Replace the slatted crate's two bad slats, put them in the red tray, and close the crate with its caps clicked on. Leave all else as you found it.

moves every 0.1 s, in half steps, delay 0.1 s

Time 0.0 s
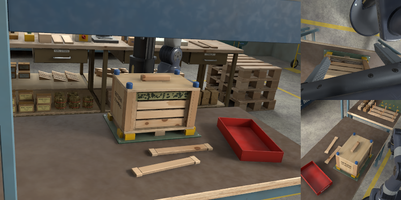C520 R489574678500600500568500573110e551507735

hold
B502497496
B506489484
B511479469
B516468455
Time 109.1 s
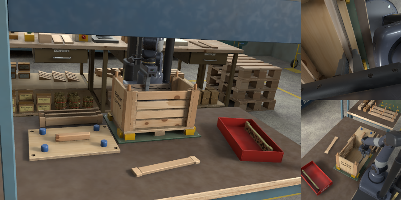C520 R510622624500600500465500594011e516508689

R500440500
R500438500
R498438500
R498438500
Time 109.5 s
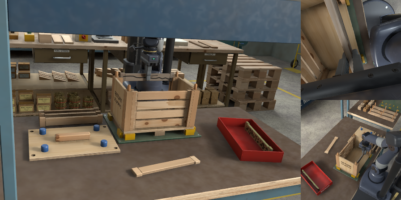C520 R510608624500600500465500594011e517509699

R502438500
R511442494500496500500
R527450490500492500500
R554466481500484500500
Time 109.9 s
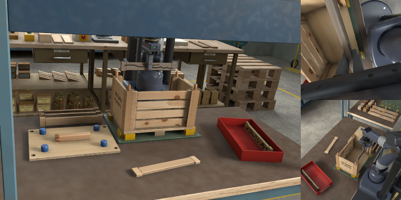C520 R512595623500600500464500593011e516511704

R581484473500474500500
R594494467502470500500
R600498464500468498500
R602502464500468498500
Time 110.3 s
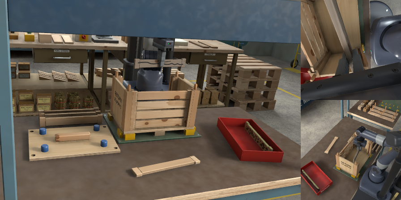C520 R529591618499600500447499585011e510509695

R604502466500470498500
R602500466500470498500
R602500464500468498500
R602500464500468498500
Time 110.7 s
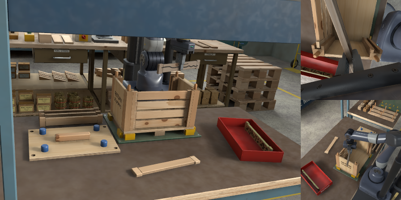C520 R552591611499600500429499570011e514507679

R604502464500468498500
R602504466500470498500
R600508466500470498500
R600516464500468498500
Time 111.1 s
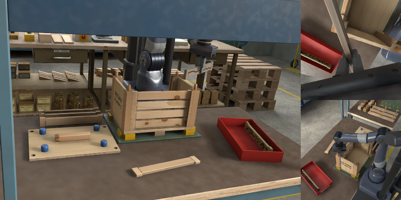C520 R574592604499600500414499552011e525508665

R600522464500470498500
R598528467500470498500
R596532467500470498500
R594534467500470498500
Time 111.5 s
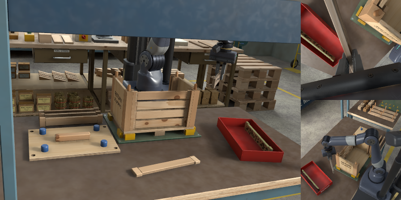C520 R596597597499600500405499531011e541514652

R596536467500470498500
R592536467500472498500
R592536467500472498500
R589534470500472498500
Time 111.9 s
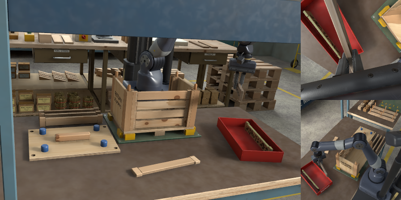C520 R617605590500600500400500509011e557526642

R583532473498474498500
R560522480498482498500
R537514487500488498500
R513504494
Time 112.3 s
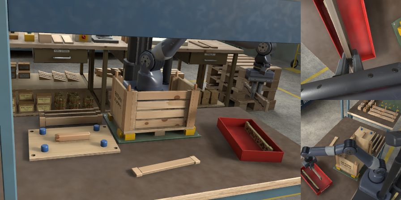C520 R634611585500600500400500493011e568537636

hold
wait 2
R498498500
hold
R498506498
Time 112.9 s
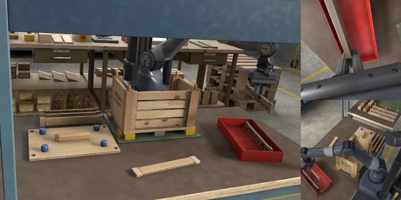C520 R635612585500600500400500491011e568537636

R497520496
R497546490
R498574484
R498594482
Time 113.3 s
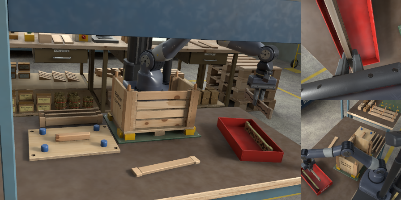C520 R635622583500600500400500491011e570541633

R498606484
R498608488
R499606492
R497594496
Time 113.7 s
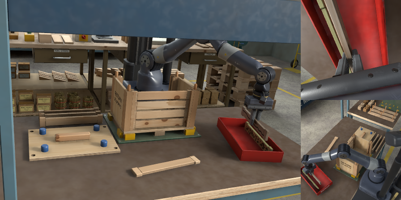C520 R635645580500600500400500491011e575551628

R496576499
R498552500
R498532502
R498518502
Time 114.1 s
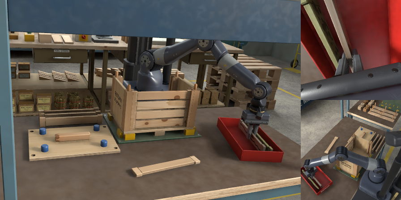C520 R635658580500600500400500491011e577557626

R498506500
hold
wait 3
R498496502
R496494503
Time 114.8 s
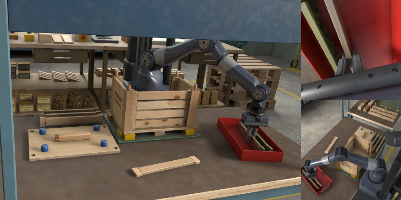C520 R635659579500600500400500491011e577558625

hold
hold
hold
R498498502500502500511
hold
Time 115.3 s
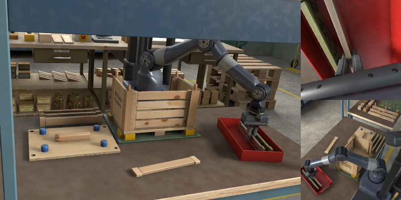C520 R635659580500600500400500492011e577557626

hold
R498498500
hold
hold
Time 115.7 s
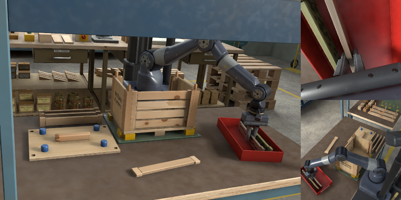C520 R635659580500600500400500492022e577557626

R498490500
R498476500
R494452499500500500538
R487428496
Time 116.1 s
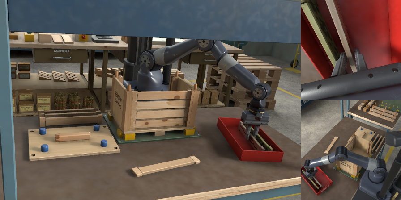C520 R635656580500600500400500492026e576555626

R467426482500508500500
R443448463500524500500
R422466448500534500500
R411478439500536500500
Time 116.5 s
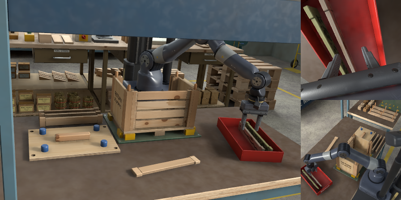C520 R626643574500600500400500504060e568547625

R407482438500536500500
R407482440500536500500
R407482440500538500500
R407484438500538502500
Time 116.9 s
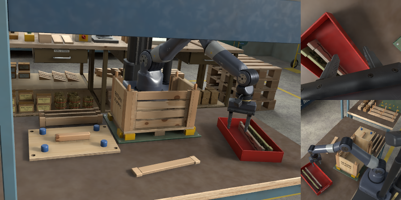C520 R607639560501600500405501531060e558543619

R407482438500536502500
R407482438500536500500
R407482438498536500500
R409482442498536502500
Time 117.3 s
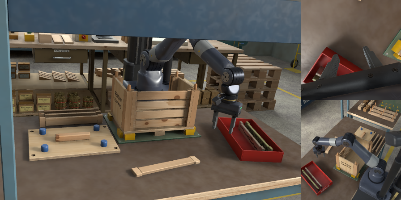C520 R587636546501600500417500556060e548543613

R407482440500536500500
R409482440500536500500
R409484438500536500500
R414484443500534500500
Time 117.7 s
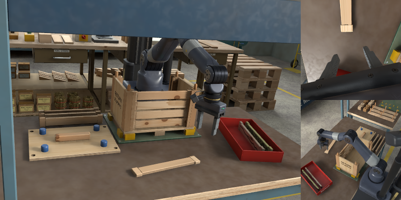C520 R568632532500600500435500576060e539547606

R427486451500530500500
R451490468498520502500
R472494484498510502500
hold
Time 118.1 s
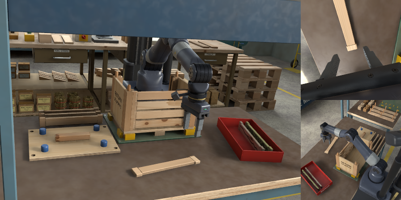C520 R554630523500600500451500587060e533551602

R498498500
R500500502500500500500
hold
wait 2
R500500502
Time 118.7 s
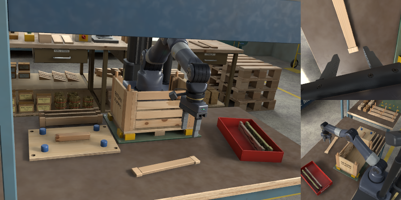C520 R554630522500600500451500587060e533551602

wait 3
R500510502500500500492
R500526500
R500554500
R500576500500502500500
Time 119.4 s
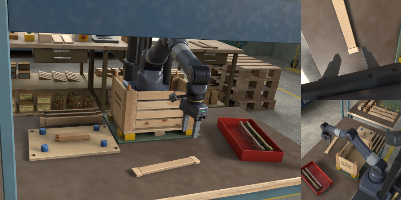C520 R554634522500600500451500587052e534553601

R500588498
R500592500
R500578500
R500558500
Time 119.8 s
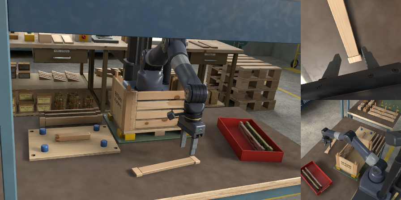C520 R554654522500600501452499588052e535562597

R500540500
R498526502
R498512502
hold
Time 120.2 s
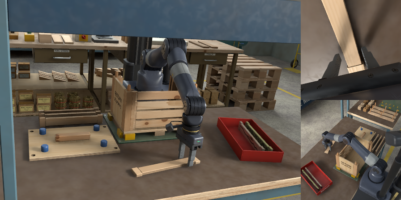C520 R554662522500600500452500588052e535565595

hold
R500498500500500498470
hold
R498498502
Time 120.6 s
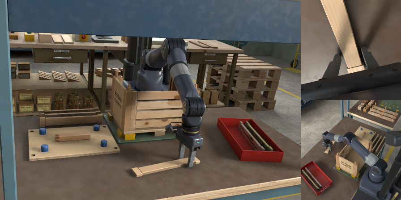C520 R554662522500600500452500588042e535566595

hold
hold
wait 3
R500484500
R503468504
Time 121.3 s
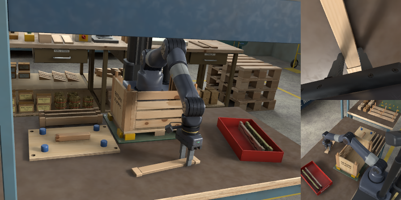C520 R554662522501600500452500588035e535565595

R516450512500502502500
R535442523500504502500
R559450536500508500500
R579464548500510500500
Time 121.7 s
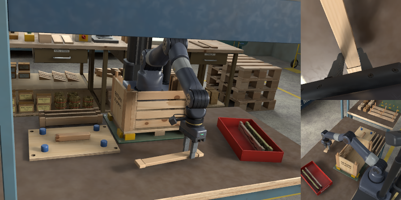C520 R560651525500600500454500589035e538557600

R588476553500512500500
R588478553500512500500
R588480553500512500500
R588480551500510500500
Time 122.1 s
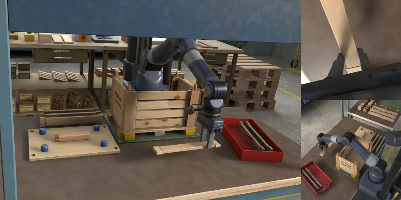C520 R579646536500600500462500593035e548551607

R588482553500510500500
R590484552500512500500
R590486552500512500500
R590490552500512500500
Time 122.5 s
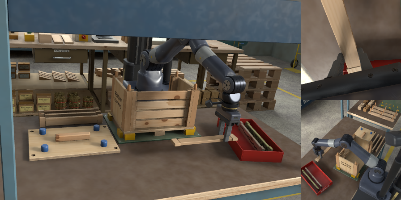C520 R598643547500600500471500596035e557550613

R590492552500512498500
R588492553500512498500
R588492553500512500500
R588492553500510500500
